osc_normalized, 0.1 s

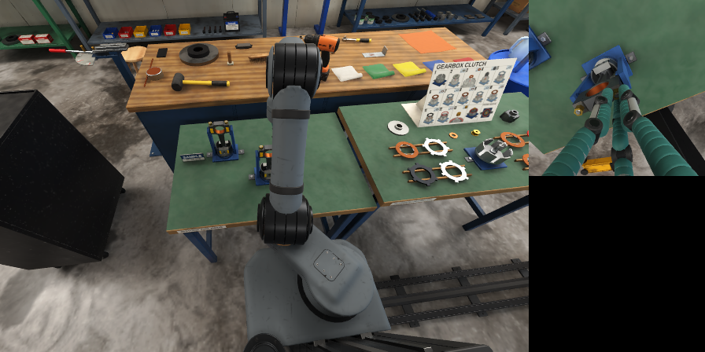R 570 37 223, 0 1 -100, 27 -96 -1, 12. Camera 10 161 857, 55 -7 -83, -12 -99 0

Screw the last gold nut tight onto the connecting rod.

[0.000, 0.000, 0.000, 0.000, 0.000, 0.000, 1.00]
